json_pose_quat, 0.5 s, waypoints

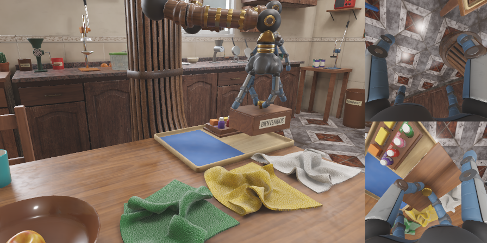R 736 -230 170, 1 -1 -100, 95 -30 1, 21, tips 0 -20 178, 123 0 175, 0 20 178, -125 0 174. L 540 221 259, 0 0 -100, 0 -100 0, 195, tips 0 110 179, 110 0 179, 0 -110 179, -110 0 179. Base. Camera 1151 -1104 389, -65 70 -30, 73 68 0
{"right": {"position": [0.736, -0.230, 0.170], "rotation": [0.006, 0.807, 0.591, 0.001], "gripper": 0.021, "thumb": [0.000, -0.020, 0.178], "index": [0.123, 0.000, 0.175], "middle": [0.000, 0.020, 0.178], "ring": [-0.125, 0.000, 0.174]}, "left": {"position": [0.540, 0.221, 0.259], "rotation": [0.001, -1.000, 0.000, 0.001], "gripper": 0.195, "thumb": [0.000, 0.110, 0.179], "index": [0.110, 0.000, 0.179], "middle": [0.000, -0.110, 0.179], "ring": [-0.110, 0.000, 0.179]}, "base": [0.000, 0.000, 0.000]}

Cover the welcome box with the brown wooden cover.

{"right": {"position": [0.714, -0.223, 0.203], "rotation": [0.000, 0.806, 0.591, 0.000], "gripper": 0.006, "thumb": [0.000, -0.005, 0.169], "index": [0.130, 0.000, 0.170], "middle": [0.000, -0.004, 0.164], "ring": [-0.129, 0.000, 0.171]}, "left": {"position": [0.539, 0.222, 0.259], "rotation": [0.001, -1.000, 0.000, 0.000]}}
